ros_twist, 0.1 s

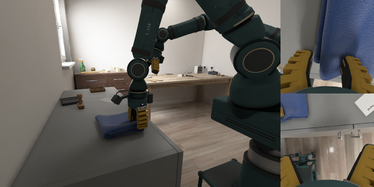R 443 364 1030, -2 39 -92, 100 7 0, 87. L 219 509 873, 3 0 -100, 99 11 3, 48. Camera -236 679 1107, 90 -36 -25, -37 -93 0

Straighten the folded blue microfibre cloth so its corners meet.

right_twist: {linear: {x: 0.000, y: 0.000, z: 0.000}, angular: {x: 0.00, y: 0.00, z: 0.00}}
right_gripper: {position: 0.087}
left_twist: {linear: {x: 0.027, y: 0.008, z: 0.004}, angular: {x: 0.00, y: 0.00, z: 0.00}}
left_gripper: {position: 0.030}
